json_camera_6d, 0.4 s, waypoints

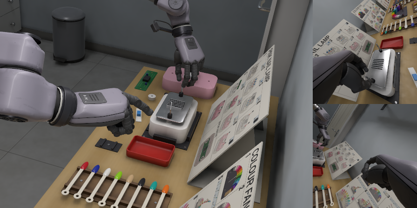R -62 54 783, 35 66 66, 83 -54 11, 0, tips 32 78 95, 26 110 122, 5 41 64, -11 37 59, -27 36 54. L 82 -75 1323, -10 84 53, -46 -51 73, 23, tips 15 -29 124, 22 -67 125, 5 -67 125, -11 -40 66, -27 -37 59. Base. Camera 759, 10 -84 -53
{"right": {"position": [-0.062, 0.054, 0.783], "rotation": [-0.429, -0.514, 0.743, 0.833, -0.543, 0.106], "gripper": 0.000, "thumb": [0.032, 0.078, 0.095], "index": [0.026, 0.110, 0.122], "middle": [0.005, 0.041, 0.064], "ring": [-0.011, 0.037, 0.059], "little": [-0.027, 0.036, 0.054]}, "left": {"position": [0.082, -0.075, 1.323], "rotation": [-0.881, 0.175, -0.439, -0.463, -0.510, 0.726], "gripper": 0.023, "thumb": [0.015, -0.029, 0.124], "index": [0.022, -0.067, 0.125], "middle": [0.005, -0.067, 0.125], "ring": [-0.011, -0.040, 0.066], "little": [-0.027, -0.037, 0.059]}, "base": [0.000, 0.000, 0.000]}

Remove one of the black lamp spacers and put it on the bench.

{"right": {"position": [-0.062, 0.054, 0.783], "rotation": [-0.429, -0.514, 0.742, 0.833, -0.543, 0.105], "gripper": 0.000, "thumb": [0.032, 0.079, 0.095], "index": [0.027, 0.110, 0.122], "middle": [0.005, 0.041, 0.064], "ring": [-0.011, 0.037, 0.058], "little": [-0.027, 0.036, 0.054]}, "left": {"position": [0.078, -0.038, 1.346], "rotation": [-0.881, 0.175, -0.439, -0.463, -0.510, 0.725], "gripper": 0.023, "thumb": [0.015, -0.027, 0.125], "index": [0.022, -0.066, 0.126], "middle": [0.005, -0.066, 0.125], "ring": [-0.011, -0.040, 0.067], "little": [-0.027, -0.038, 0.060]}, "base": [0.000, 0.000, 0.000]}
